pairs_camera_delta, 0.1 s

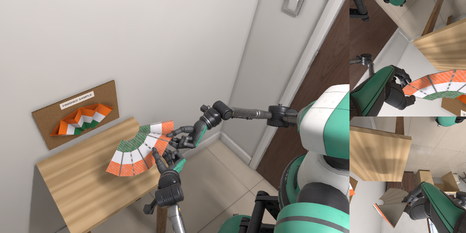R -19 77 979, -95 2 -32, -7 96 26, 0, tips 15 40 124, 24 50 126, 6 51 125, -10 42 57, -22 42 51. L -51 123 934, -47 -66 59, -62 -22 -75, 34, tips 15 -22 125, 24 -71 125, 6 -71 125, -10 -40 66, -21 -40 59. Base. Camera 1002, 6 -68 -73

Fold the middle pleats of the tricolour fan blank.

R: position x=+0 y=+0 z=+0 thumb thumb_x=+5 thumb_y=+33 thumb_z=-18 index index_x=-6 index_y=-19 index_z=-9 middle middle_x=-1 middle_y=-15 middle_z=-10 ring ring_x=+0 ring_y=+0 ring_z=+0 little little_x=+0 little_y=+0 little_z=+0 | L: position x=+8 y=+14 z=-10 rotation rx=+0.1 ry=+0.0 rz=+0.7 grip=-1 thumb thumb_x=+0 thumb_y=+0 thumb_z=+0 index index_x=+0 index_y=+0 index_z=+0 middle middle_x=+0 middle_y=+0 middle_z=+0 ring ring_x=+0 ring_y=+0 ring_z=-1 little little_x=+0 little_y=+0 little_z=+0 | base forward=+0 left=+0 turn_left=+0.0
